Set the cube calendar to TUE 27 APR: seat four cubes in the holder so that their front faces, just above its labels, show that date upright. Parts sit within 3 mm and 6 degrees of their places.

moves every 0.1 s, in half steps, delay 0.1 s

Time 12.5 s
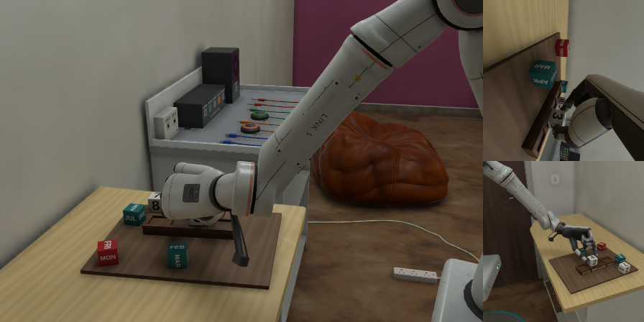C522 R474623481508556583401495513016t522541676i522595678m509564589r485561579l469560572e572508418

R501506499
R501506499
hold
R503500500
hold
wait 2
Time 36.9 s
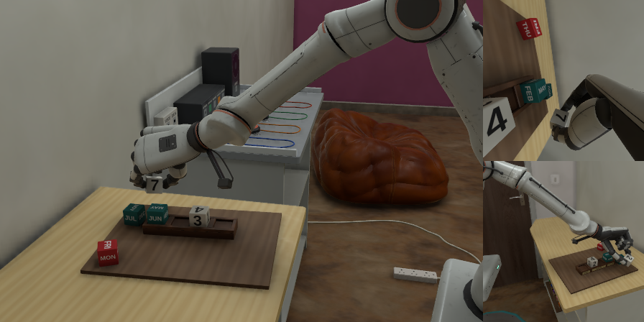C522 R446620511469570564406486469018t521538677i521591678m509564589r486560580l469559572e568515440

R511502503511466509500
R510504505508466509500
R508504506508464509500
R510502508508464506500t500512497i502487496r500501499
R508500509508464506500
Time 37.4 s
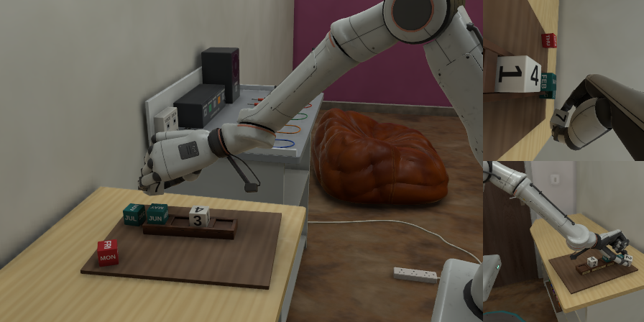C522 R447620511443561555423484438018t521538677i521591678m509564589r486560580l469560572e570518448

R508500509505462506500
R507500510505462506500
R508500512505464506500
R508500512506464503500
R506498513506462503500
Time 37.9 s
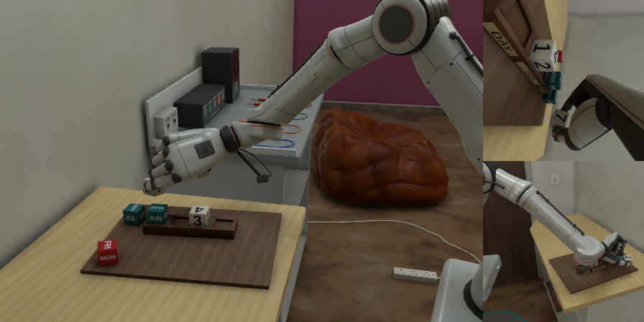C522 R448621511424555535450485415018t521537677i521590678m509564589r486561579l469560572e569525459

R505498512507462505500
R504498510507464505500
R502496511508464503500
R501496510508464503500
R501498507510464505500
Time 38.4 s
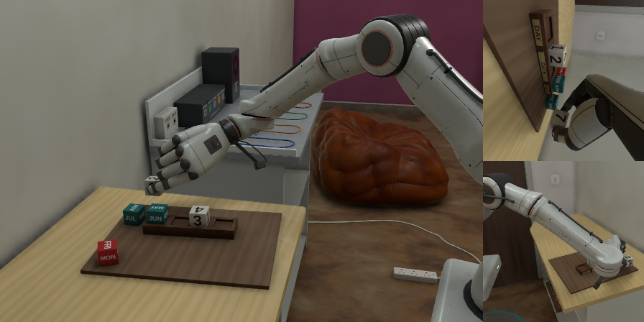C522 R449621512415552510483491402018t521537677i521590678m509564589r486561579l469560572e565538469

R503498506511466503500
R504504504510470502500
R503514503510474502500
R503530503507482502500
R503540500504490502500
